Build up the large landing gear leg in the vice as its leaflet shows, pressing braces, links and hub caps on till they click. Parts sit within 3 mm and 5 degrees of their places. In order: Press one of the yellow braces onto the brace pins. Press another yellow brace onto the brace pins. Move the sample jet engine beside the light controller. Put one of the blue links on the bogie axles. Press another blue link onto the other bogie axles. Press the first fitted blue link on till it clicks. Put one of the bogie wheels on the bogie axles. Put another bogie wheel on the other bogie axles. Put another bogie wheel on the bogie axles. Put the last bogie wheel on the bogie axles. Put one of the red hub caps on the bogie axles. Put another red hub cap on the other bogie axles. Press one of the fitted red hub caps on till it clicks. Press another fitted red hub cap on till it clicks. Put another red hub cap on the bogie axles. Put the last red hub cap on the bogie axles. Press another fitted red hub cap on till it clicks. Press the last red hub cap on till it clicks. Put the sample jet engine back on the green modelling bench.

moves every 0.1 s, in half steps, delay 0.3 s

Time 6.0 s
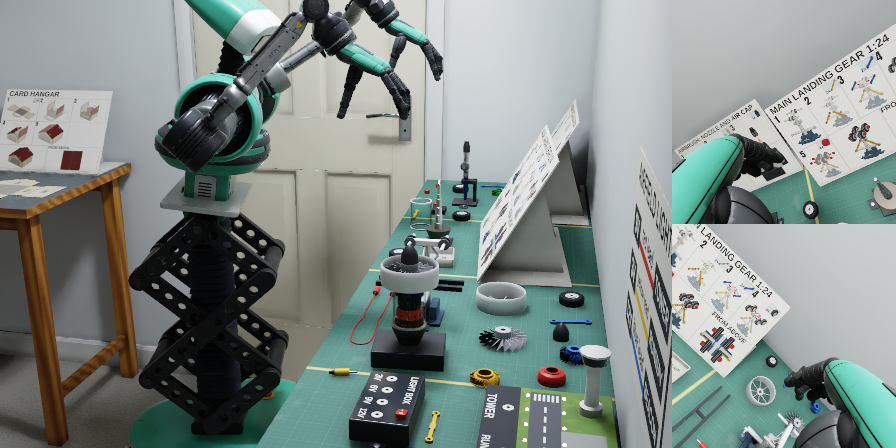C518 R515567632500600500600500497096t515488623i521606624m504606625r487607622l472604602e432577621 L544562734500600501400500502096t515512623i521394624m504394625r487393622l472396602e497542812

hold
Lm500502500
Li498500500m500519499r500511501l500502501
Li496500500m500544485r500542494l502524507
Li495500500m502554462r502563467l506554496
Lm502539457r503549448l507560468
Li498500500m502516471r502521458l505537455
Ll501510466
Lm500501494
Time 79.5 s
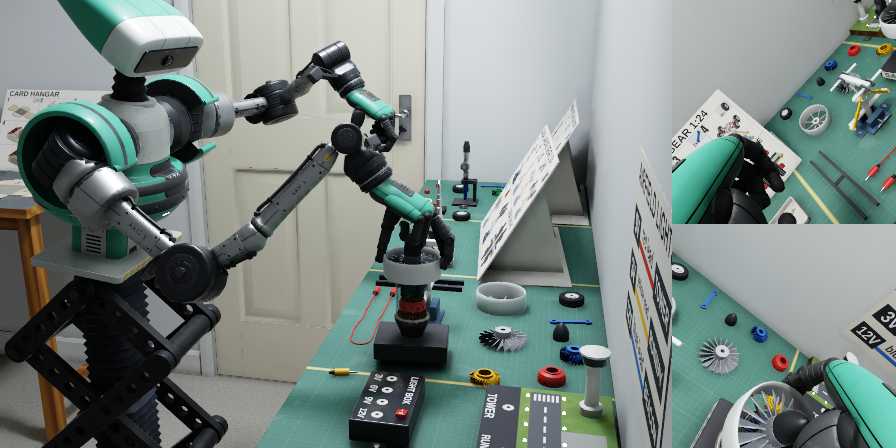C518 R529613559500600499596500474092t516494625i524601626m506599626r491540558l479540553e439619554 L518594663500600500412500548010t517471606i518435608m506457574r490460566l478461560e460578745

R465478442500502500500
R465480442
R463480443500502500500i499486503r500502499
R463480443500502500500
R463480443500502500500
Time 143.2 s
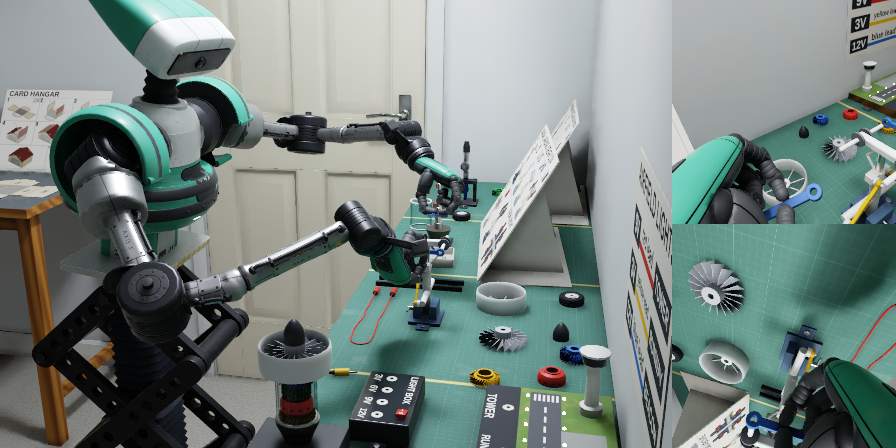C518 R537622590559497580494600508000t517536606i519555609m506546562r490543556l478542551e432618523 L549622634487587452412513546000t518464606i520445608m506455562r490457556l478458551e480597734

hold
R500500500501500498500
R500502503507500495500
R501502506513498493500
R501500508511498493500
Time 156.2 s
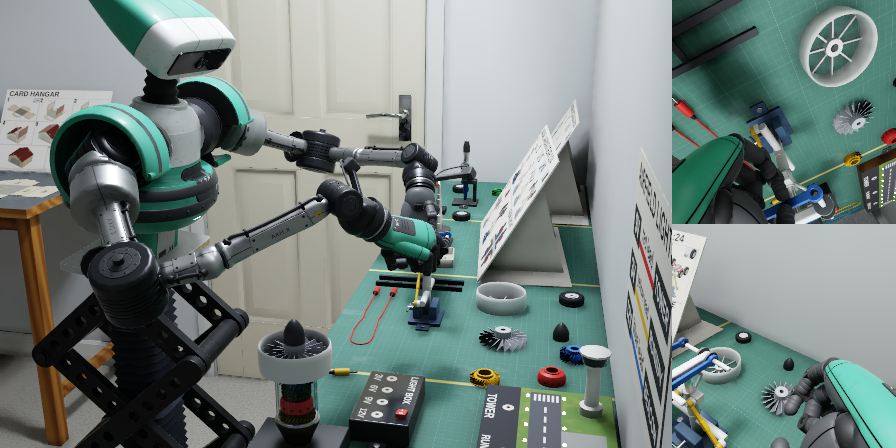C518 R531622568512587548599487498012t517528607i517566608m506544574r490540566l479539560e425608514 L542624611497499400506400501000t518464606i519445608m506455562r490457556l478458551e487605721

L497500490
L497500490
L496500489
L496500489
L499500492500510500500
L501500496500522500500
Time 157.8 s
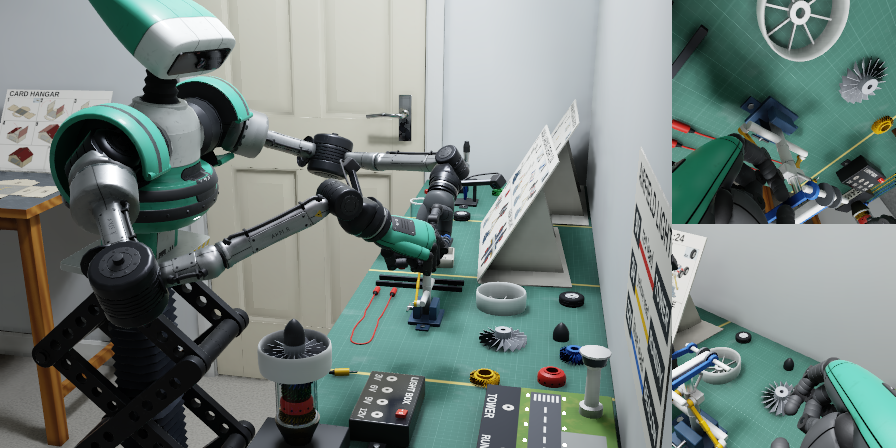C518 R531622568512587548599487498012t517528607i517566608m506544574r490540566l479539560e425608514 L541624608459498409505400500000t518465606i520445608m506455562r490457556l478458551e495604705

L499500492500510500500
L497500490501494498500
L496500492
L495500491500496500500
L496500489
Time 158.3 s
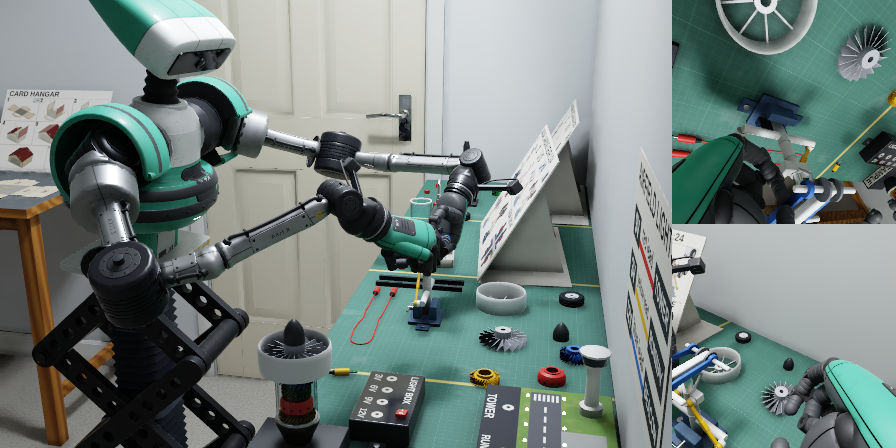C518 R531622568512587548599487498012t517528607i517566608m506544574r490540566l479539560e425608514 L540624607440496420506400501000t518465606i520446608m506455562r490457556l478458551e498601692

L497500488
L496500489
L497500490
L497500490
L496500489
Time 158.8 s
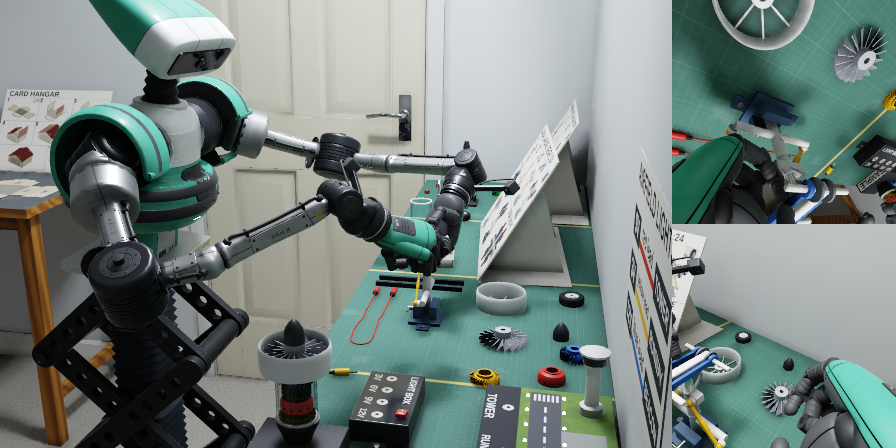C518 R531622568512587548599487498012t517528607i517566608m506544574r490540566l479539560e425608514 L540624604443496418506400500000t518465606i520446608m506455562r490457556l478458551e498602693

L496500489
L498500499
hold
hold
hold
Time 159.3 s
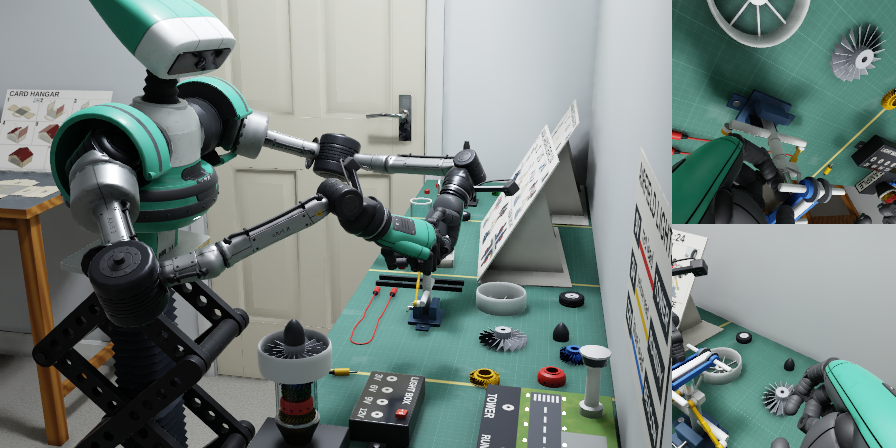C518 R531622569512587548599487498012t517528607i517566608m506544574r490540566l479539560e425608514 L539624603443497418505400500000t518465606i520446607m506455562r490457556l478458551e498602692

L500500497
hold
Lt502492496i500505498m500500501l501500501
L498500493t502487493i501510495m500501502r500500501
L497500490t503481488i503516490
L494500488t504480488
L494500485m500499499r499500499
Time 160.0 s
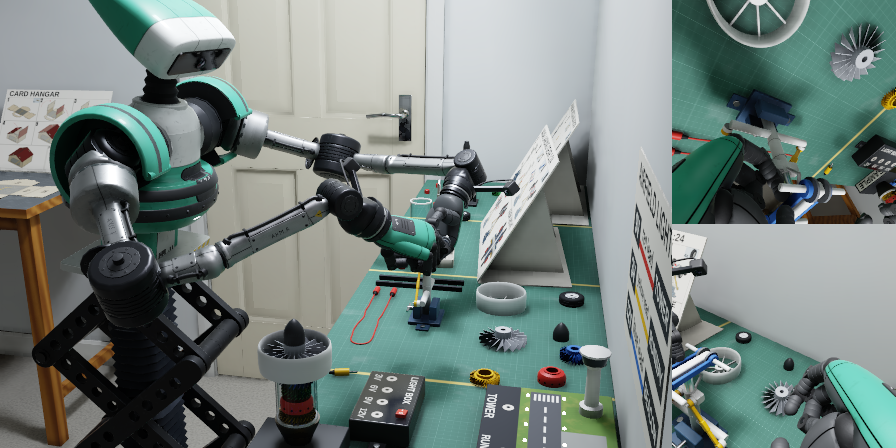C518 R531622568512587548599487498012t517528607i517566608m506544574r490540566l479539560e425608514 L539624603443497418505400500000t518465606i519446608m506455563r490457556l478458551e498602692

L494500482
L493500479l500500499
L491500475
L491500473t503481489i504517488
hold
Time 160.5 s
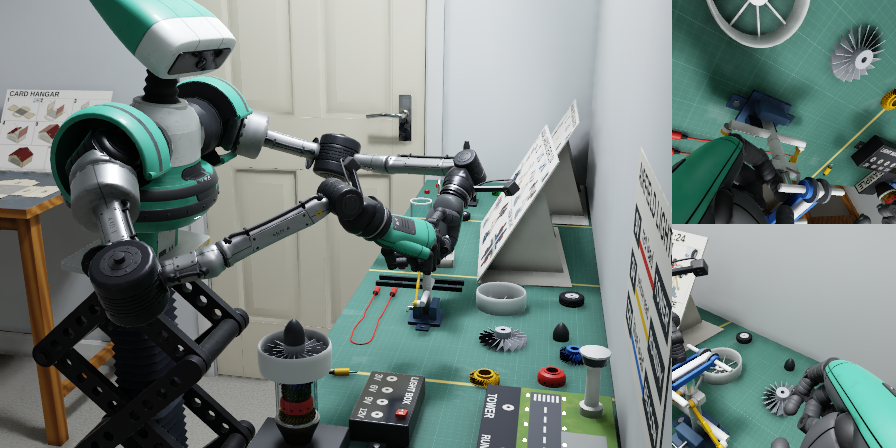C518 R531622569512587548599487498012t517528607i517566608m506544574r490540566l479539560e425608514 L539624603443497418505400500000t517465606i519446608m506455563r490457557l479459551e498602692

hold
hold
L494500482t501490495i502509494
L496500489t500500501i500501500
L496500492t500501500i500499500
L497500495t500502500i500498500
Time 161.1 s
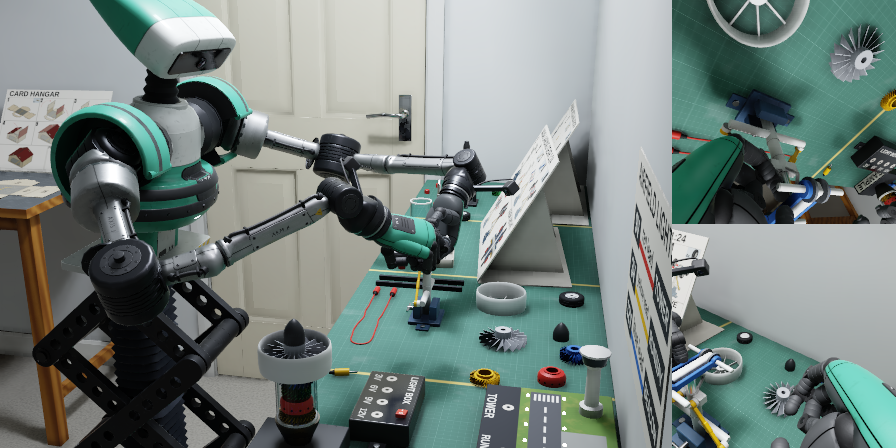C518 R531622569512587548599487498012t517528607i517566608m506544574r490540566l479539560e425608514 L539624603444497417505400500000t517465605i519445608m506455563r490457556l478459551e498602692

L497500495t500503500i499497500
Lt500504500i499496500
Lt500506501i498489501m500502503r500501502l500501503
Lt500503501i498487501m500501503r500502506
Lt501501501i498487501m500501507r500500505l501502506
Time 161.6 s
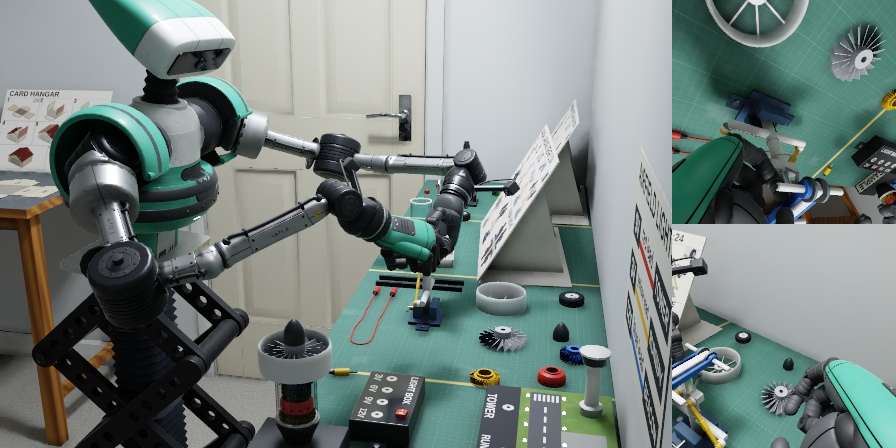C518 R531622568512587548599487498012t517528607i517566608m506544574r490540566l479539560e425608514 L539624603443497418505400500002t517467605i519445607m506455563r490457556l478459551e498602692

L500506503i498487502m500500505r500500503l501501504
L507504536500504497500i498488503r500500502l500500502
L515500568502508491500i498489503m500500502r500500502l500500502
L513488571502512484500i500499501m500500504r500500502l501501502
L505480555504518475500i501505500r500500502l501501502
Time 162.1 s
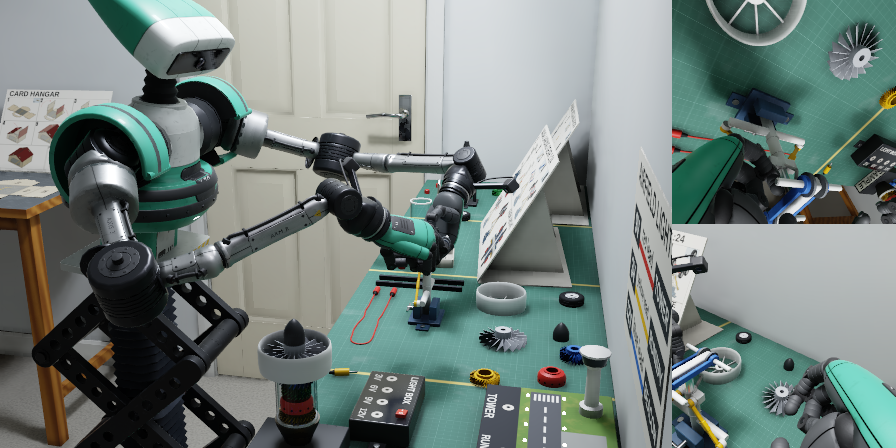C518 R531622568512587548599487498012t517528607i517566608m506544574r490540566l479539560e425608514 L539623603443497418505400500009t517471606i518438605m506457570r490458562l479461556e498602692

L500476538505520471500i501507500
L498476532506520469500r500501501l500500501
L496478525506520469500r500501501
L496478525506522469500
L494478523505522471500
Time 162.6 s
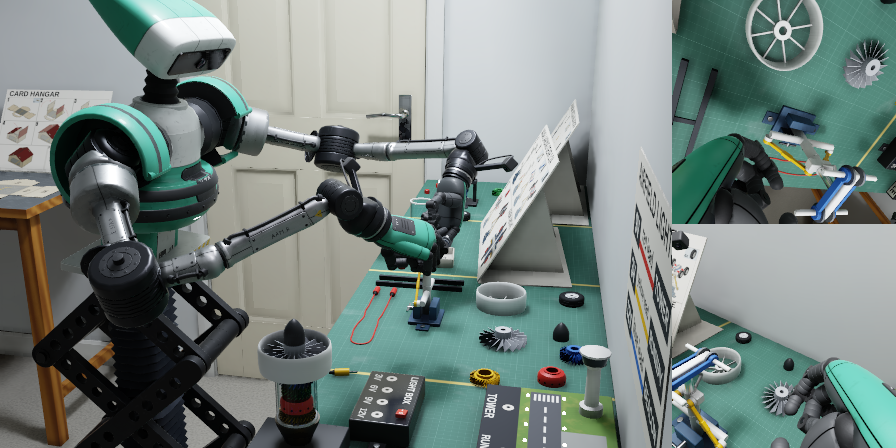C518 R531622568512587548599487498012t517528607i517566608m506544574r490540566l479539560e425608514 L541621619434511426487401497011t518471606i517433608m506456574r490459565l479461559e498598700

L494478523507520472500e498474522
L494478523508520471500
L494476523506520469500
L493478522505520471500
L493478522505520471500
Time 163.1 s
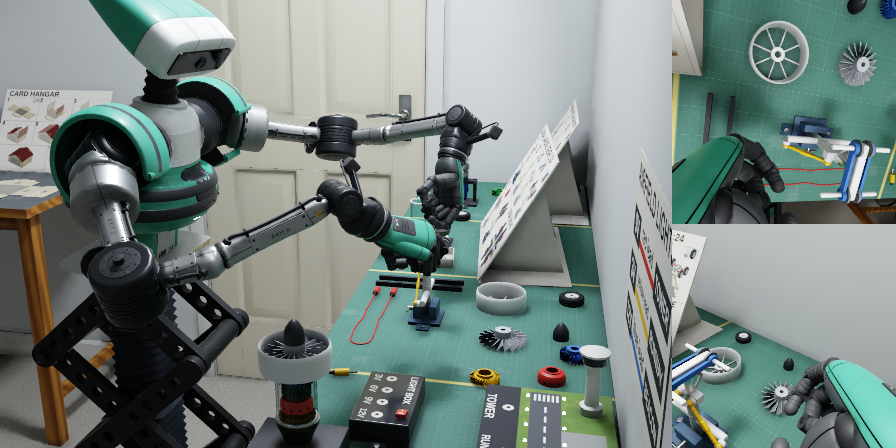C518 R531622568512587548599487498012t517528607i517566608m506544574r490540566l479539560e425608514 L540616626427534440460408497010t518471606i518435608m506456574r490460566l478461559e498593705

L493478522506520469500
L493478522506520469500
L491478524507520472500
L491478524507520472500
L493478522505520471500
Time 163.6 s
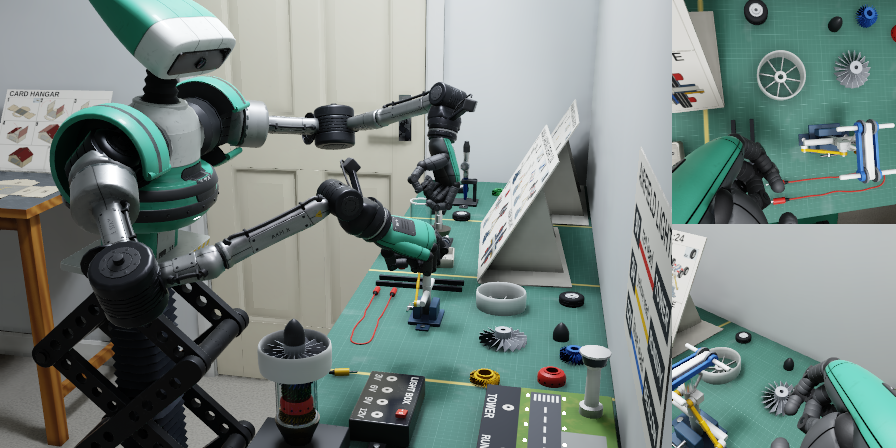C518 R531622568512587548599487498012t517528607i517566608m506544574r490540566l479539560e425608514 L538611633431557456436423502010t518471606i518435608m506456574r490460566l478461559e496588711

L491480524505520471500
L490480523506520469500
L490478523508520471500
L490478523507520472500
L490480523505520471500
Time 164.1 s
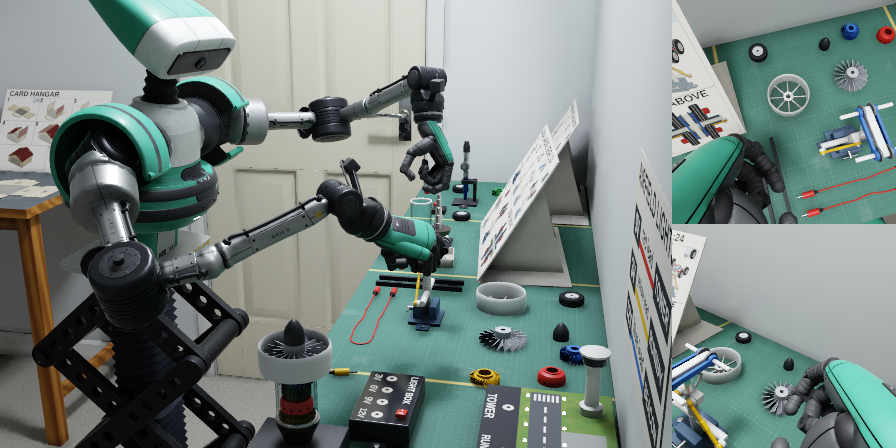C518 R531622568512587548599487498012t517528607i517566608m506544574r490540566l479539560e425608514 L537606640442577472419443512010t518471606i518435608m506456574r490460566l478461559e494585718

L491480524505520471500
L490480525507520472500
L489480524508520471500
L489482524506520469500
L489482524505520471500
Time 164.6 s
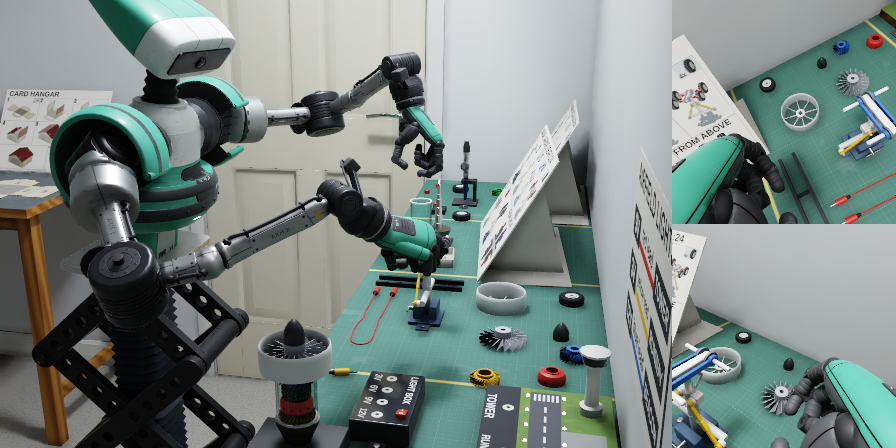C518 R531622568512587548599487498012t517528607i517566608m506544574r490540566l479539560e425608514 L535601647462592486409466525010t518471606i518435608m506456574r490460566l478461559e489583726

L489482524507520472500e468490538
L490482525507520472500
L490482523505518474500
L493488512504512482500
hold
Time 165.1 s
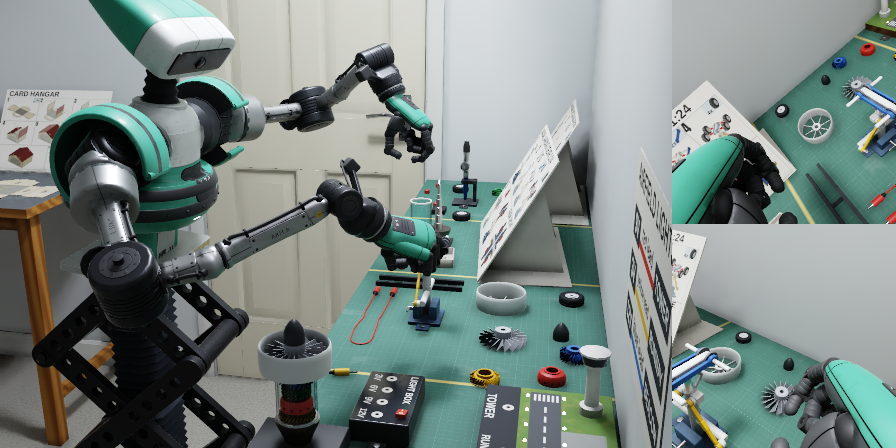C518 R531622568512587548599487498012t517528607i517566608m506544574r490540566l479539560e425608514 L533597653487599497410490541010t518471606i518435608m506456574r490460566l478461559e482580735

L502500501
hold
hold
Lt500502504i499496506m500500505
Lt500513514i499484515m499496522
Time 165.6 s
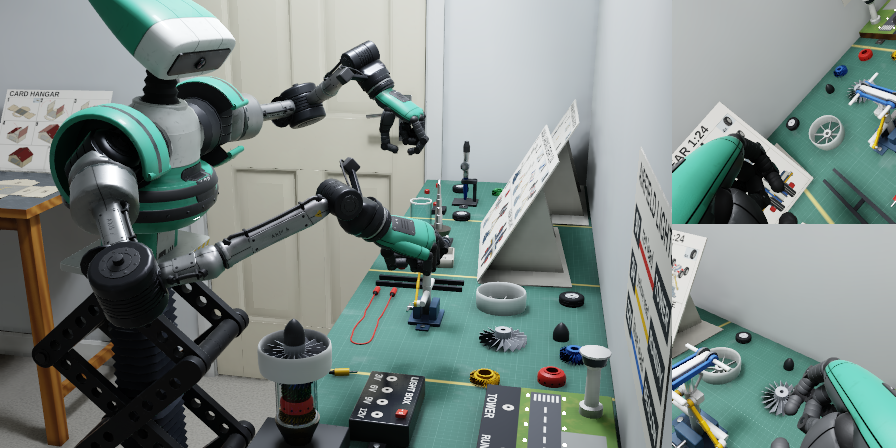C518 R531622568512587548599487498012t517528607i517566608m506544574r490540566l479539560e425608514 L533594657500600501413500549010t518471606i518435608m506456574r490460566l478461559e478580739

Lt499528518i501471516m498473543
Lt498534511i504467508m499448543
Lt499527502i505481501m500446525
Lt498514498i506490498m502467506
Lm502484500
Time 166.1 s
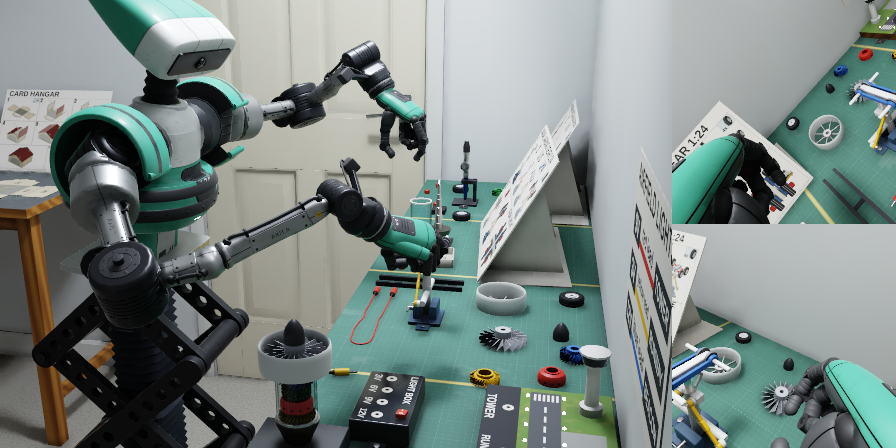C518 R531622568512587548599487498012t517528607i517566608m506544574r490540566l479539560e425608514 L533594657500600501413500549036t518485621i516417624m505451600r490460566l478461559e478580739

hold
hold
Rt501497504i500504506m500500504
Rt501487514i500516515m499502520
Rt501474517i502529516m498523542
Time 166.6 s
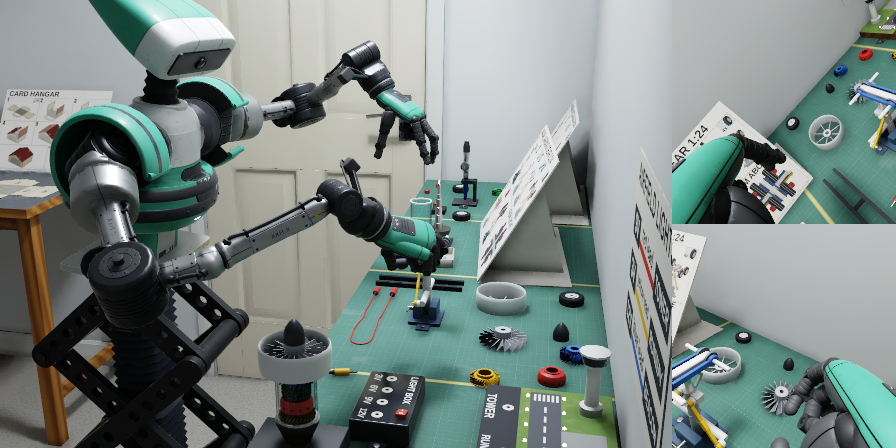C518 R531622568512587548599487498012t517528607i517566608m506544574r490540566l479539560e425608514 L533594657500600501413500549096t515512623i524396625m506394626r490460566l478461559e478580739

Rt499468511i505531508m499555543
Rt499473502i506521500m501553526
Rt497486499m502538507
Rt498494499i502503499m501516500
Ri501501500
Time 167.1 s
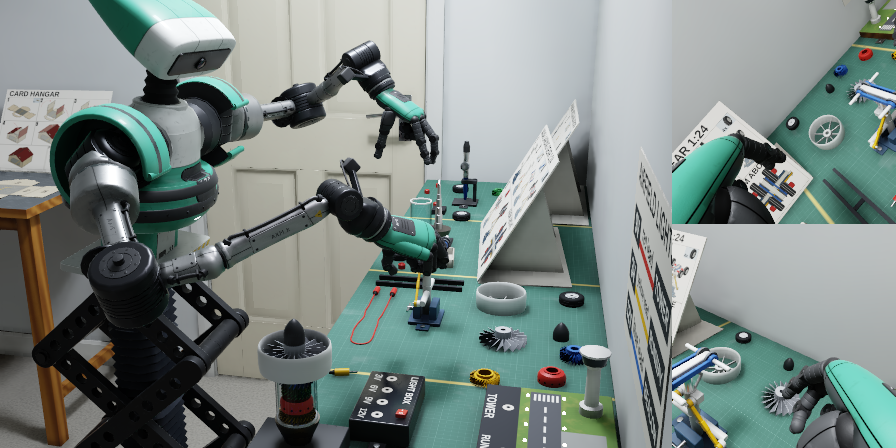C518 R531622568512587548599487498065t518503624i519597626m504567619r490540566l479539560e425608514 L533594657500600501413500549096t515512623i524396625m507393626r490460566l478461559e478580739

hold
R497494498497500500500t500502501i500492502m500497500 Lt500493501i500503500m500503499
R476472486486500504500t500508501i500486501m500491500 Lt500488501i500508500m500509499
R453446473474500507500t500512501i500486501m500488500 Lt500485501i500510500m500512500
R442432464467500507500t500513501i500489500m500488500 Lt500487500i500508499m500513500
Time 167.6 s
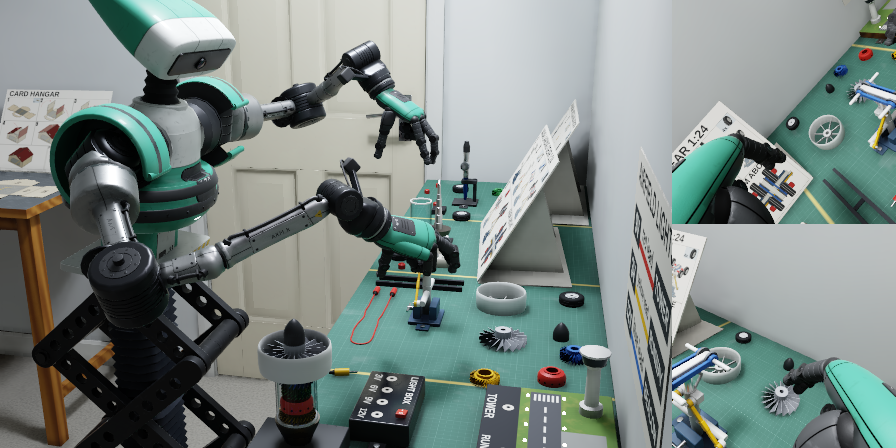C518 R531622568512587548599487498096t515488623i524606624m506606625r490540566l479539560e425608514 L533594657500600501413500549096t515512623i524396625m507393626r490460566l478461559e478580739

R442430464465498508500i500490500m500488500 Lt500489500i500509499m500513500
R442432464466498511500i500496500m500489500 Li500510500m500511500
R442432464466498511500t500503498i500496500m500495500 L500500500t500493500i500502500m500502500
R440432466464498510500t500507499m500496500 Lt501483498i500506500m500506499r500500498l500499498
R444438468467500510500t500502500i500497500l500500499 Lt500498500i500502500m500502500r500500501l500499500
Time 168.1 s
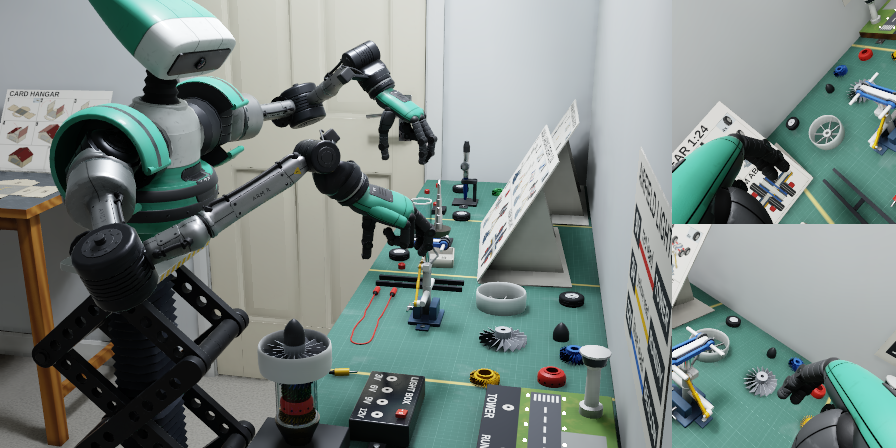C518 R520609560508596527600492500070t515504626i523586626m506590625r490540566l479539560e422599509 L533594657500600501413500549067t515493624i524410625m507411625r490460566l478461559e478580739

R465460480479500507500t500501500i500499500 Lt500489498i499510499m500509499r500500499l501500499
Rt500501500 Lt499509501i500501500m500500501r500500501l501500501
Rt500506500i500498500m500498500r500500499 Li500498500
Rt500502500i500501500m501500500r500500501 Ll500500501
R498500499t500502500m500501500r500500501
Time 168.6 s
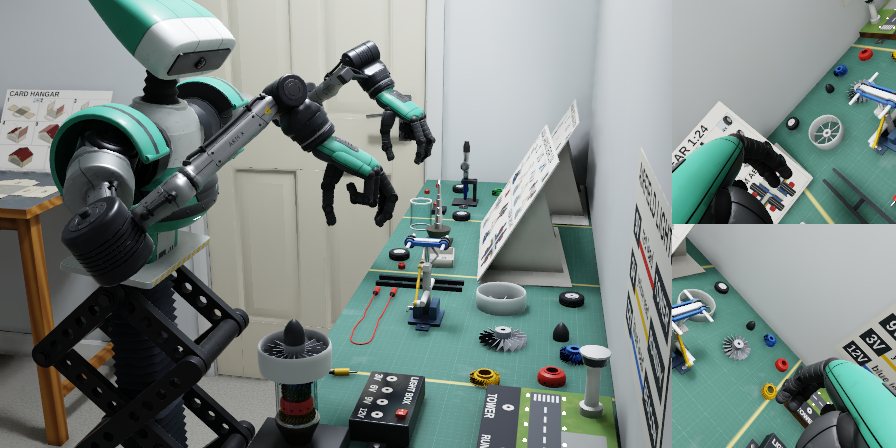C518 R506594551501600500600499501060t515508625i523582626m506582625r490540566l479539559e422589507 L533594657500600501413500549046t515481624i523419625m507419625r490460565l478461559e478580739

Rm500501500
hold
L499500502
hold
hold
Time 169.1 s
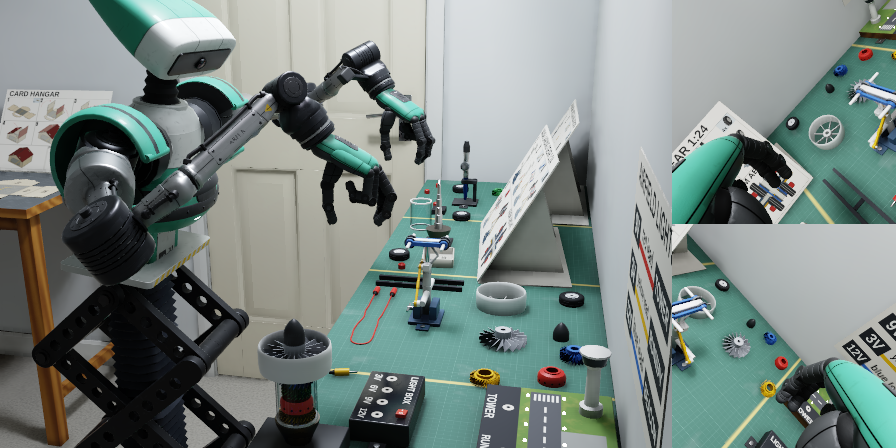C518 R506594551500600500600500501056t515511624i523582626m506582625r490540566l479539559e422589507 L533594657500600501413500549055t515489625i523418625m507418626r490460566l479461559e478580739

hold
B501503504
B504512513
B508525526
L506502512497500500500 B512537539
B515547550
B517555558
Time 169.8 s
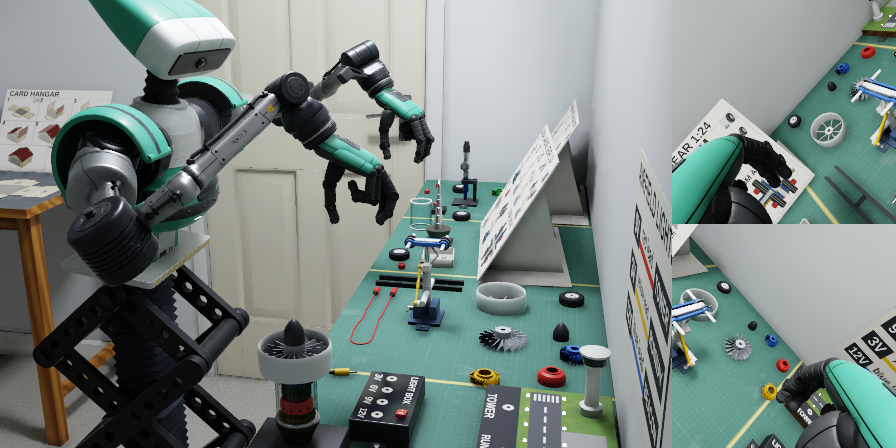C518 R507594553500600500600500503056t515512624i523583626m506582625r490540566l479539559e425589509 L533594660500600501412500548056t515489625i523418625m507418626r490460566l479461560e477580742

B518559562
B518559563
B517556560
L497498498 B515551554
B513542545
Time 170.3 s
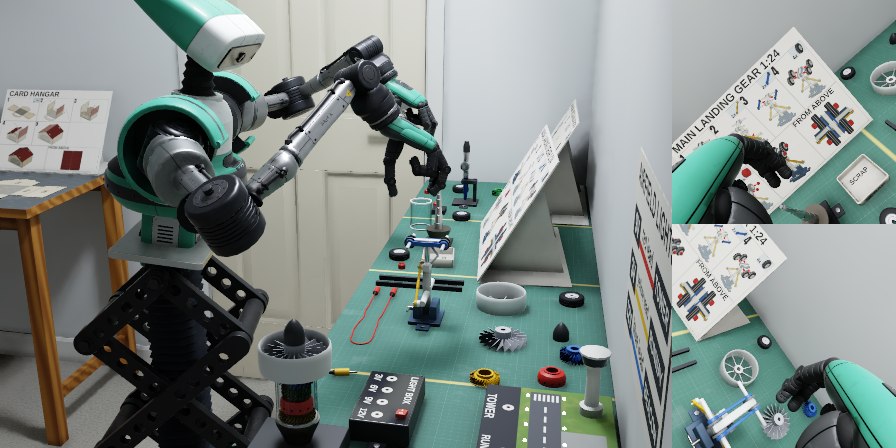C518 R535594599500600500598500522056t515512624i523583626m506582625r490540566l479539559e461589539 L539594709500600500405500530056t515489625i523418625m507418626r490460566l479461560e468580778

R497498495 B510531533
B506517519
B504507508
B507507509
B513515519
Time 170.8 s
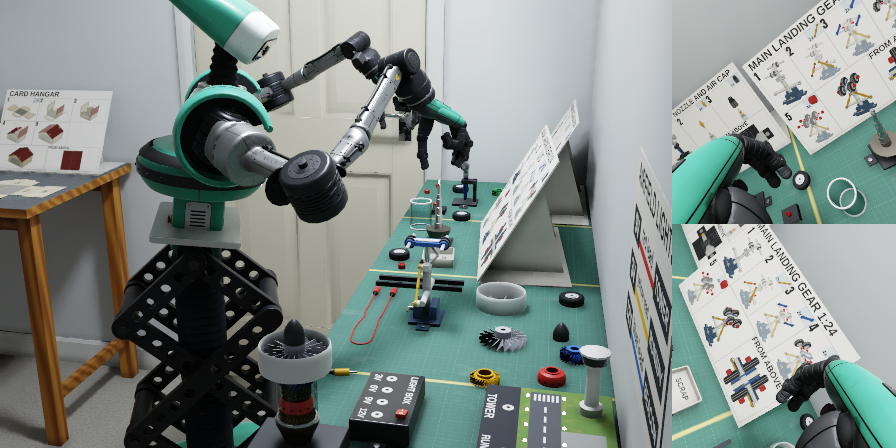C518 R551594648500600499592501539056t515512624i523583626m506582625r490540566l479539559e490589574 L536595756500600499401500512056t515489625i523418625m507418626r490460566l479461560e453580810

B521523529
B527531538
B531537545
B534540551
B536542553
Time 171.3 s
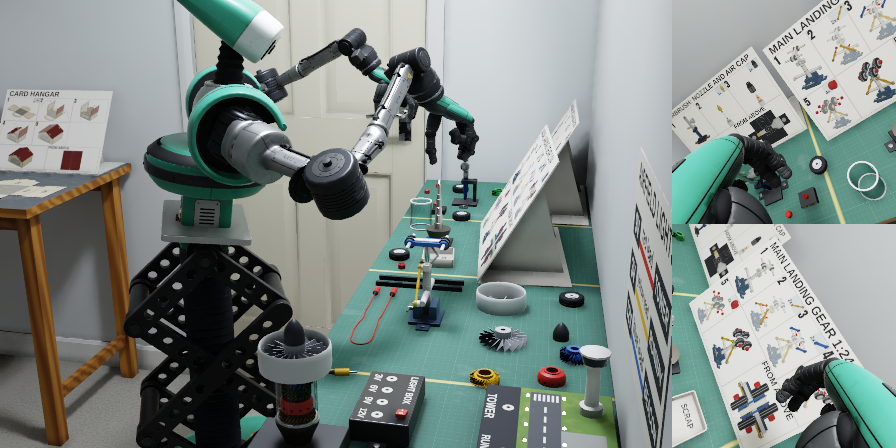C518 R557594661500600500589500545056t515512624i523583626m506582625r490540566l479539559e502589586 L535593768500600501400500506056t515489625i523418625m507418626r490460566l479461560e450580819

B536542553
B534541551
B532537547
B528532540
B522524531
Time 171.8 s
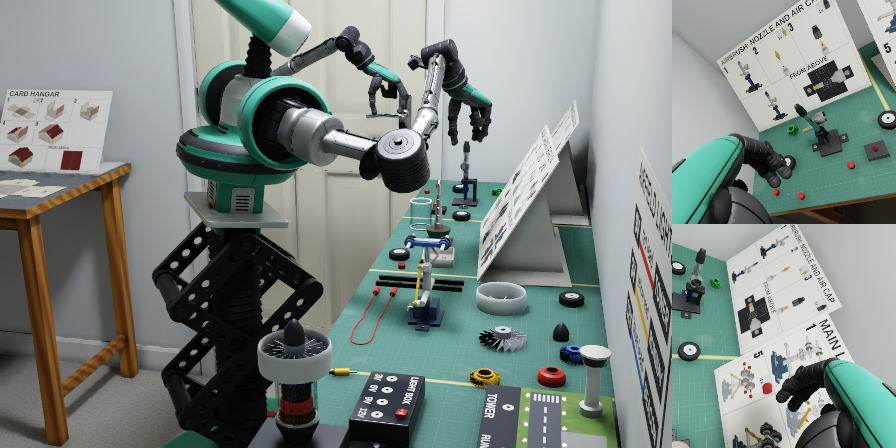C518 R573594712500600500579500561056t515512624i523583626m506582625r490540566l479539559e532589627 L532594813500600500401500487056t515489625i523418625m507418626r490460566l479461560e438580846

B514516521
L497496490 B507508510
hold
hold
hold
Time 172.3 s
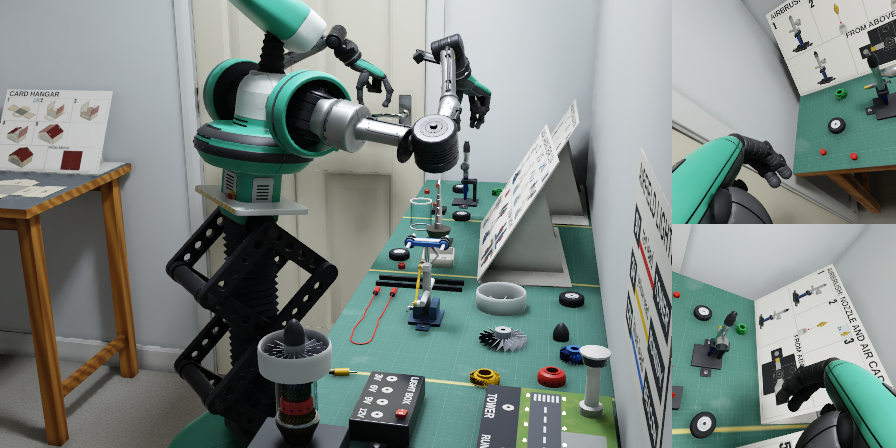C518 R579594750500600499570501571056t515512624i523583626m506582625r490540566l479539559e549589659 L524595845500600499403500474056t515489625i523418625m507418626r490460566l479461560e426580864

hold
hold
hold
hold
L535524494
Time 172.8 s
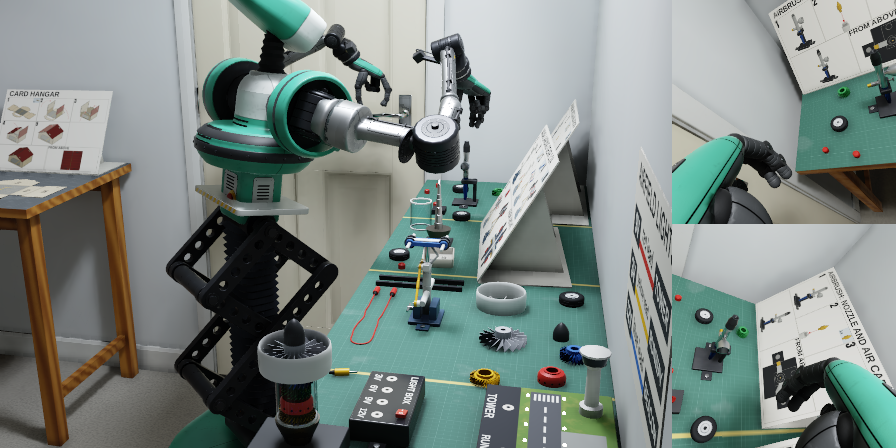C518 R579594750500600500570500571056t515512624i523583626m506582625r490540566l479539559e550589660 L523594845500600500403500474056t515489625i523418625m507418626r490460566l479461560e426580864

L570550492
L586564491
L587562492
L586562491
L583560491
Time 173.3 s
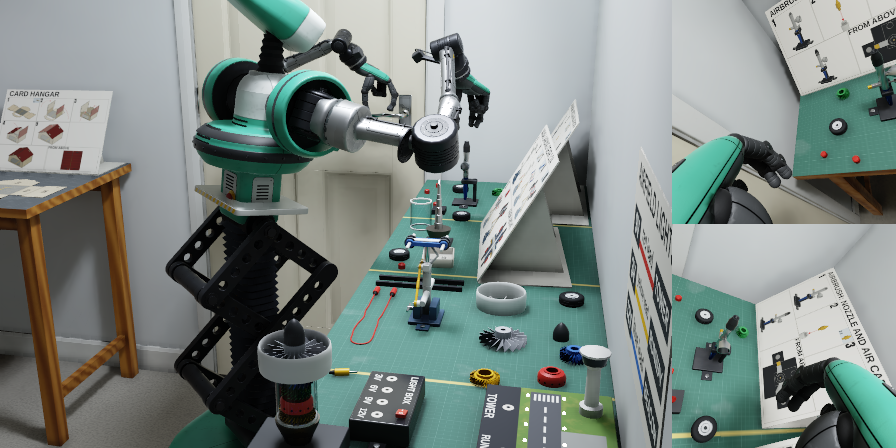C518 R578594750500600500570500571056t515512624i523583626m506582625r490540566l479539559e550589660 L530599844500600500403500474056t515489625i523418625m507418626r490460566l479461560e432582865

L583562491
L584562490
L586562491e567516473
L585562493
L585560493
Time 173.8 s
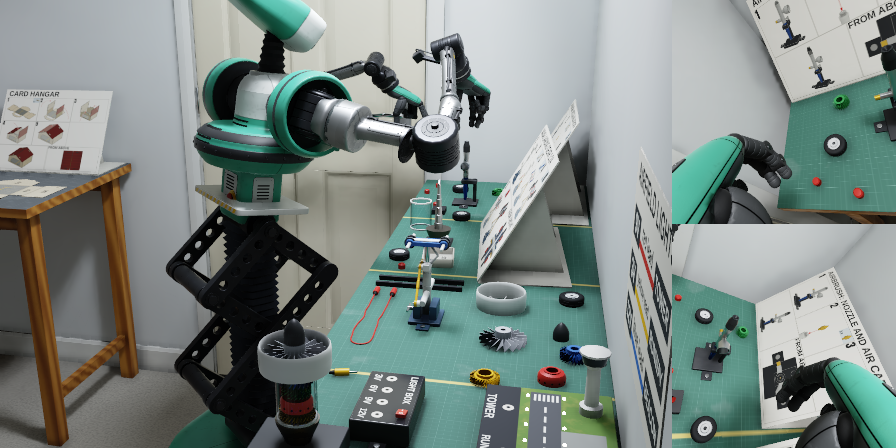C518 R579594750500600500570500571056t515512624i523583626m506582625r490540566l479539559e550589660 L553616842499600500403499474056t515489625i523418625m507418626r490460566l479461560e452589861

L584560490501500498500
L584560490
L577558492
L549536496
L518512499
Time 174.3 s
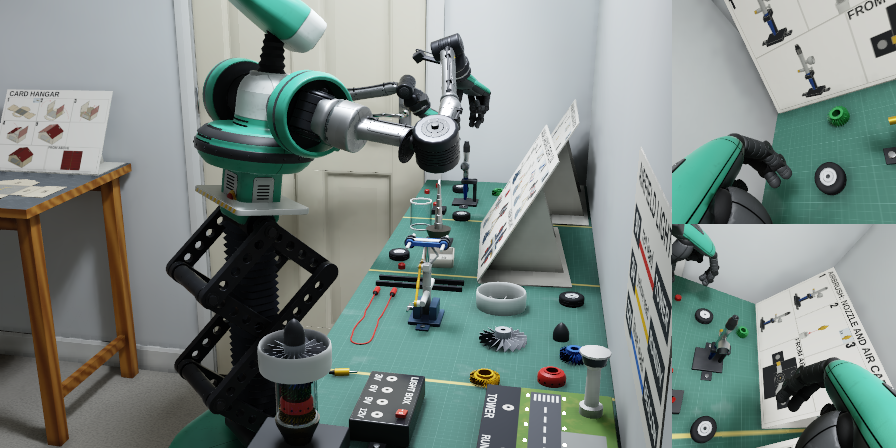C518 R579594750500600500570500571056t515512624i523583626m506582625r490540566l479539559e550589660 L576633839499600500403499474056t515489625i523418625m507418626r490460566l479461560e470594851

hold
hold
hold
hold
L502500501
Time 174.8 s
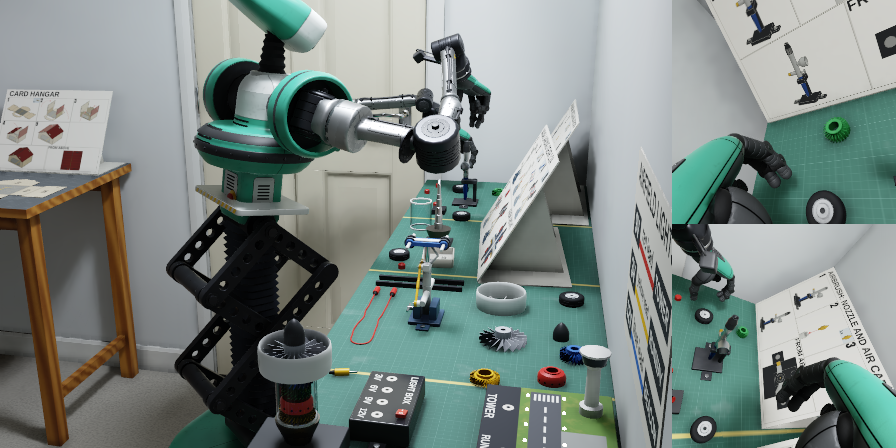C518 R579594750500600500570500571056t515512624i523583626m506582625r490540566l479539559e550589660 L587641838499600500403499474056t515489625i523418625m507418626r490460566l479461560e479596843

L502500501
hold
hold
L507530491
L512562481
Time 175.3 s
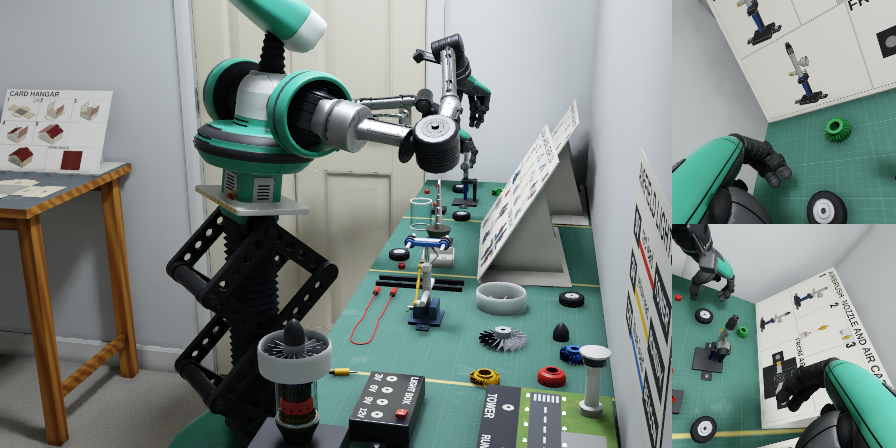C518 R579594750500600500570500571056t515512624i523583626m506582625r490540566l479539559e550589660 L587641838500600500403500474056t515489625i523418625m507418626r490460566l479461560e479596843

L510568485
L504552495
L500538500
L498526499
L500512500e500498500
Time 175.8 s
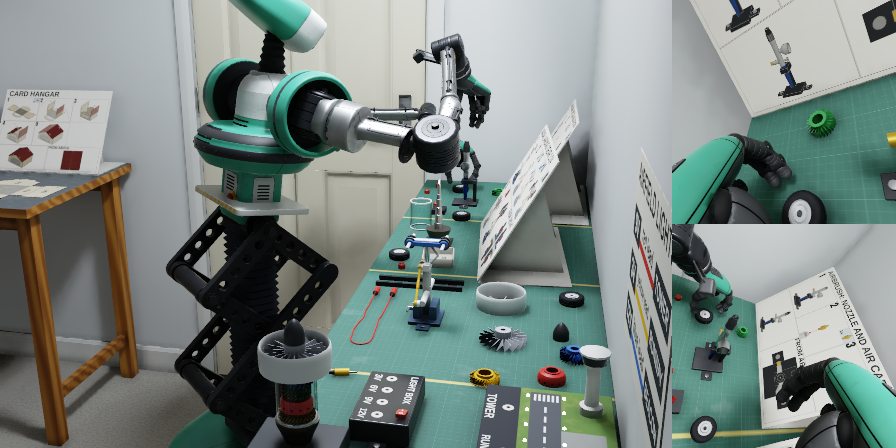C518 R579594750500600500570500571056t515512624i523583626m506582625r490540566l479539559e550589660 L589652836499600500403499474056t515489625i523418625m507418626r490460566l479461560e481600840

L500504500
hold
hold
hold
hold
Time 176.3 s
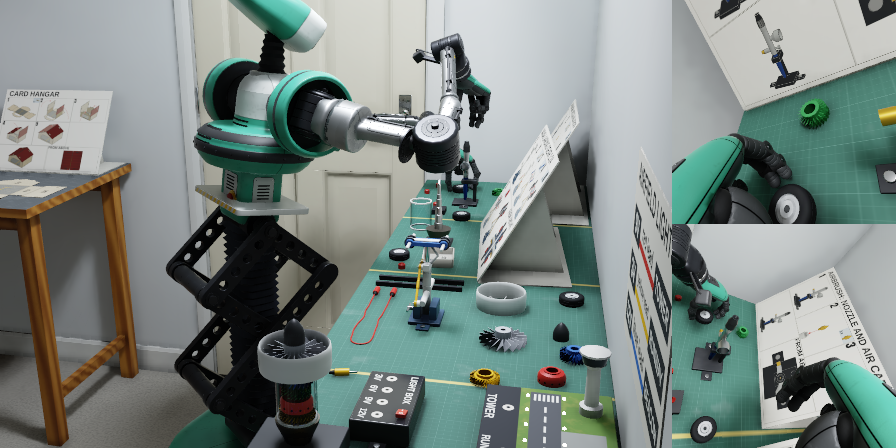C518 R579594750500600500570500571056t515512624i523583626m506582625r490540566l479539559e550589660 L589657836500600500403500474056t515489625i523418625m507418626r490460566l479461560e481602839

L499498502
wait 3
Lt500494500i500505500m500505500
hold
Lt500494500i500505500m500505500
Lt500496500i500505500m500506500
Lt500496500
Lt500501499i500505500m500500499
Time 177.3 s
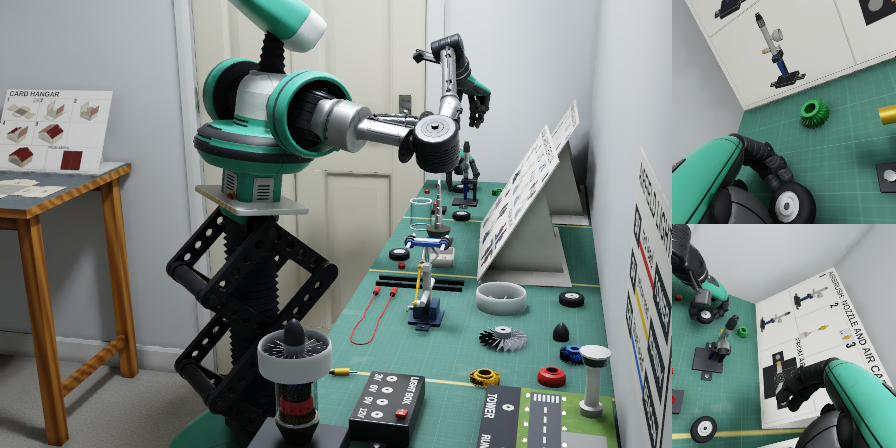C518 R579594750500600500570500571056t515512624i523583626m506582625r490540566l479539559e550589660 L589657836500600500403500474046t515484625i523422625m507423626r490460566l479461560e481602839

Lt501496499i500501500m500502499
Lt501489498i500502499m500505498r500500498l500500498
Lt501483497i500504499m500507498r500500497l501500497
Lt501485498i499506499m499507498r500500497
Li499507499m499508498r500500497l501499497
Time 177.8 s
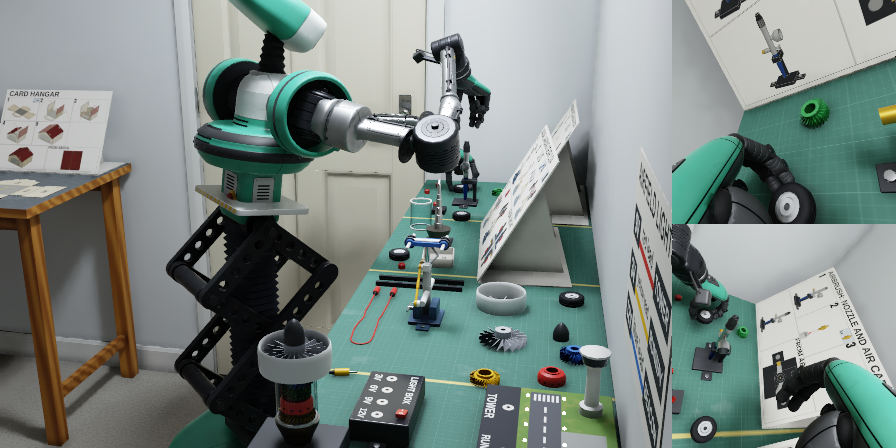C518 R579594750500600500570500571056t515512624i523583626m506582625r490540566l479539559e550589660 L589657836500600500403500474043t515483624i524425625m507425625r490460566l479461559e481602839

Lr500500497
Lm500508498l500500498
Lr500499497l500500498
hold
R500510503 L498476499r500499497l500499498
R501530506 L498436499
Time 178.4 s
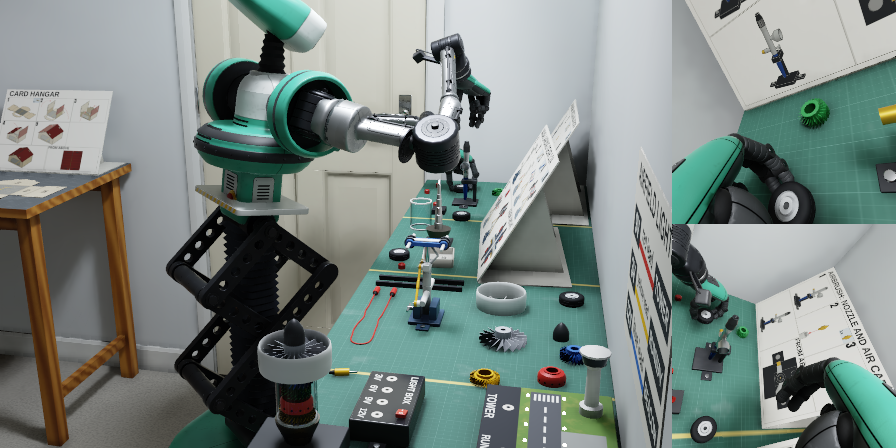C518 R579594750500600500570500571056t515512624i523583626m506582625r490540566l479539559e550589660 L589657836500600500403500474041t515482624i523426625m506426625r490460561l479460555e481602839

R501544508 L489410501
R503546510 L475406503r500499499l500499499
R503546510 L455418505
R501548511 L434430509e449474549
R501548511 L420440511
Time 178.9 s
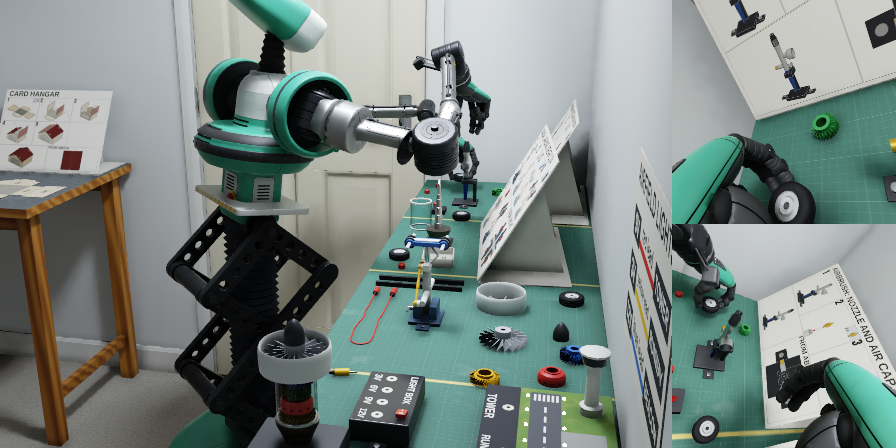C518 R579600751500600499570501571056t515512624i523583626m506582625r490540566l479539559e549591660 L588646836500600501403500474041t515482624i523426625m506426625r490459557l478459552e480598842

R501546511 L416442510
R501546508 L416444510
R503546510 L416444510
R503546510 L417444511
R503548510 L417444511t500486497r500499499
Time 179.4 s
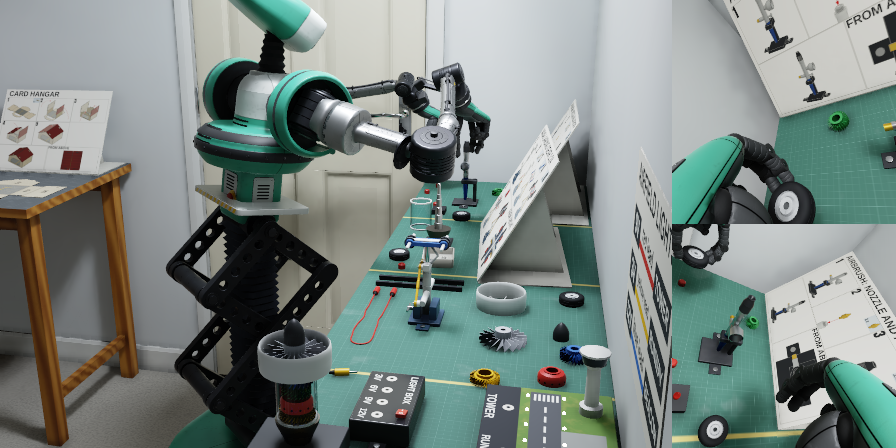C518 R580613754500600500570500571056t515512624i523583626m506582625r490540566l479539559e548595659 L571627838501600501403501474041t515482624i523426625m506426625r490458557l478458551e466592854

R503548510 L416446510
R503546510 L416444510
R503546510500502500500 L417444511500500503500e432470515
R503546510 L417444511
R501548511 L417444511
